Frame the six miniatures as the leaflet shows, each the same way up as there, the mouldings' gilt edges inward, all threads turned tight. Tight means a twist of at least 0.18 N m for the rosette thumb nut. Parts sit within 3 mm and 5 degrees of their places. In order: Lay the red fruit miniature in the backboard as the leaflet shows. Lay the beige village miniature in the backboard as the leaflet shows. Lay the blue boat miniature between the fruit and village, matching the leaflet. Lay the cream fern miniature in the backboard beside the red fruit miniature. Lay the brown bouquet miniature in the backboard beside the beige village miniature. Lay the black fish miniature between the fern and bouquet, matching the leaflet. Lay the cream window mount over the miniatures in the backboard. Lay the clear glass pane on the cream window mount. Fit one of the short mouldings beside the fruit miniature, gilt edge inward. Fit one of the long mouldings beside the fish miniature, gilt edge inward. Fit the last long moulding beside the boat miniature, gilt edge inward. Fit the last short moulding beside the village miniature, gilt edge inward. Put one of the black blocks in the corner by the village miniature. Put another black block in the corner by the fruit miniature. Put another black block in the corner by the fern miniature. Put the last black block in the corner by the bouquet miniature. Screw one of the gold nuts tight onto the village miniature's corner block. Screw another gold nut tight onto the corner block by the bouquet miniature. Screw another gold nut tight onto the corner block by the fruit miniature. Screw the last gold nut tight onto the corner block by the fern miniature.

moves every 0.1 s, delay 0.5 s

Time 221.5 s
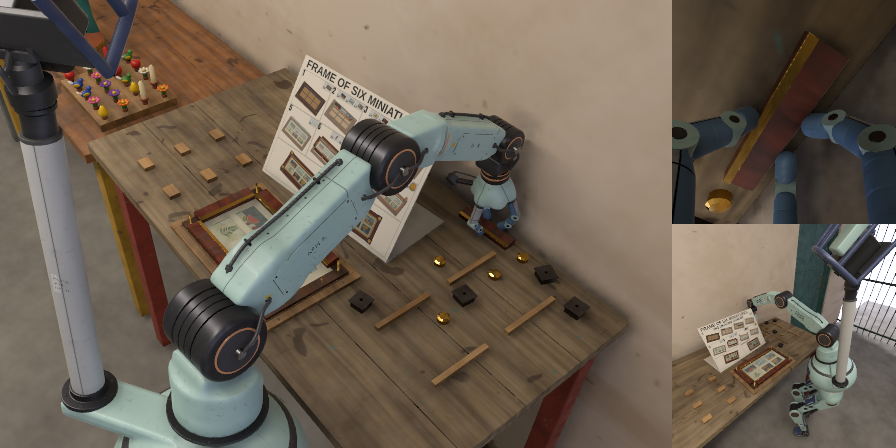C544 R592765523511599509578486562035t500470647i519513645m480513645e521674466

hold
hold
hold
Rt500505499i499497499m501497500
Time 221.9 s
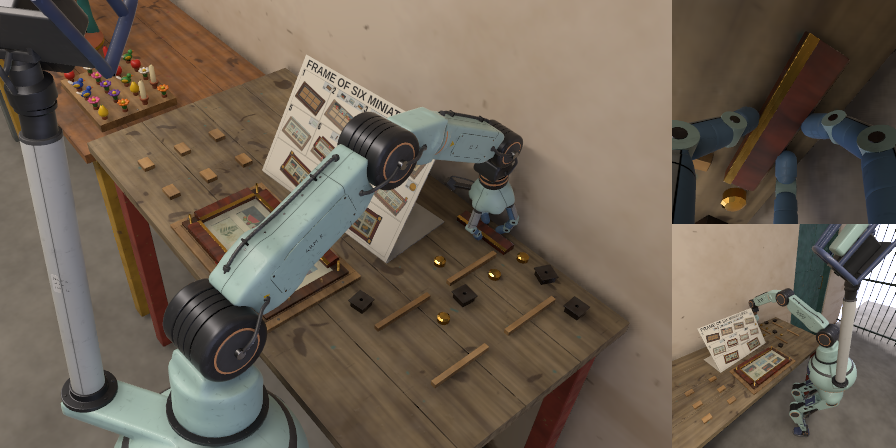C544 R590765519511599509577486562035t500470647i519513645m480514645e520669464

Rt500500499i505500500m495500500
Rt500494500i512504501m489504501
Rt500492500i514505501m487505501
Rt500492500i513505501m488505501
Rt500492501i506503501m494503501
Rt500493501i502501500m498501500
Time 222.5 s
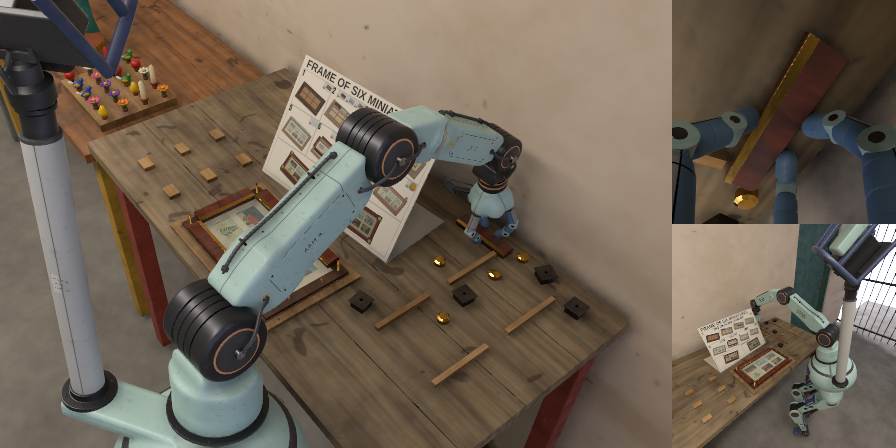C544 R589765516511599509578486562035t500470647i519514645m480514645e519666463

Rt500494501
Rt500494501i499500500
Rm501500500
R500501500500500500500
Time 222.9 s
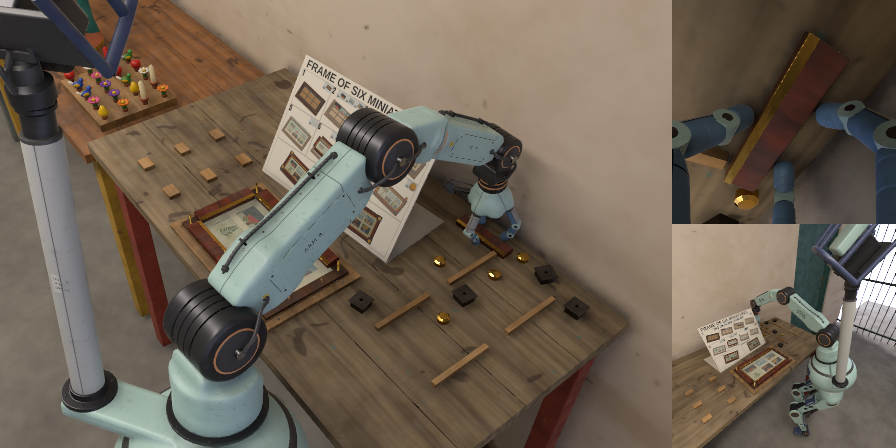C544 R589765516511599509578486562058t500465646i533519646m467519646e519667463

R501501500499500501500
R501502501499500502500
R500502501499500502500t500497501
R500502501498500502500t500498501
hold
R500502500499500501500t500499501
